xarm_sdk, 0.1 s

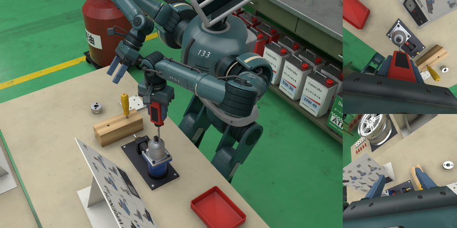R 399 -99 322, 68 9 -73, -17 -95 -27, 80. L 341 108 271, -2 -1 -100, 49 -87 0, 42. Base. Camera 808 954 1163, -39 -62 -68, -85 53 -1
right.set_servo_cartesian([399.2, -98.7, 321.6, -159.5, -39.0, -23.4])
right.set_gripper_position(618)
left.set_servo_cartesian([340.6, 107.9, 271.3, 180.0, 1.6, 29.3])
left.set_gripper_position(324)
base.move(0.0, 0.0, 0.0)

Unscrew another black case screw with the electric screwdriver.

right.set_servo_cartesian([399.0, -98.8, 321.2, -159.6, -39.0, -23.4])
left.set_servo_cartesian([339.6, 108.8, 265.2, 180.1, 1.6, 29.3])
left.set_gripper_position(207)
base.move(-0.2, 0.0, 0.0)
